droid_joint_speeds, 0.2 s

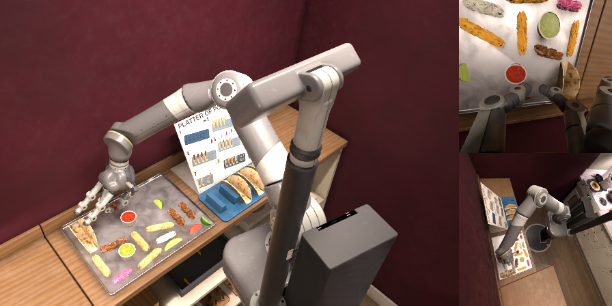R joints -1 51 44 94 -43 53 -66, 546 368 991, -7 21 -98, -24 95 22, 13, tips 0 -19 176, 30 122 159, 0 17 178, -30 123 159. Torso joints 863. Base. Camera -422 524 2083, 63 -39 -67, -48 -87 5

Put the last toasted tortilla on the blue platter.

[-0.29, 0.31, 0.07, -0.49, 0.09, 0.02, 0.00, 0.92, 0.000, 0.000, 0.000, 0.000, 0.000, 0.000, 0.000, 0.000, 0.000, 0.000, 0.000, 0.000, 0.000, 0.000, 0.000, 0.00]
